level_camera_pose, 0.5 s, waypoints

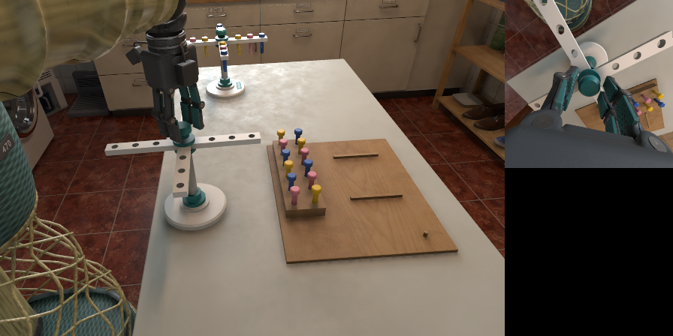R -145 348 587, 0 100 0, 63 0 77, 45. Base. Camera 573, -2 62 79, 100 2 0
R464587397500600500563500577045 B500500500

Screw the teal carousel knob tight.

R464587397500600500465500594045
